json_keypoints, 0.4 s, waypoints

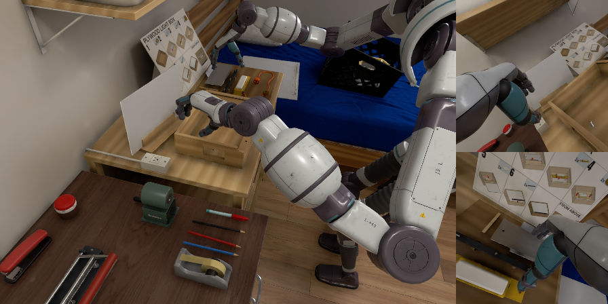R 773 -322 73, -21 6 -98, 98 2 -21, 119, tips 21 -13 152, 34 130 154, 9 130 155. L 681 331 198, 47 -18 -86, -81 30 -50, 55, tips 21 -20 153, 30 -96 154, 6 -96 154. Base. Camera 379 1039 764, 20 -72 -66, -95 -30 4
{"right": {"points": [798.9, -328.7, 189.8, 705.5, -323.1, 87.5, 841.3, -320.4, 58.0], "thumb": [21.3, -13.4, 151.6], "index": [33.8, 130.0, 153.6], "middle": [8.9, 130.0, 154.7]}, "left": {"points": [624.9, 351.6, 301.5, 650.8, 341.9, 178.8, 711.8, 319.2, 216.6], "thumb": [21.4, -20.3, 153.0], "index": [29.7, -95.8, 154.4], "middle": [6.0, -96.1, 154.3]}, "base": [0.0, 0.0, 0.000]}

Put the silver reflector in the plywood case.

{"right": {"points": [823.2, -327.2, 176.7, 730.0, -321.7, 74.1, 865.9, -319.0, 45.0], "thumb": [21.4, -13.6, 151.5], "index": [33.7, 130.1, 153.8], "middle": [8.9, 130.3, 154.7]}, "left": {"points": [625.0, 351.6, 301.6, 651.0, 341.8, 179.0, 711.8, 319.3, 216.6], "thumb": [21.6, -20.3, 153.2], "index": [29.7, -95.9, 154.3], "middle": [6.0, -95.9, 154.5]}}
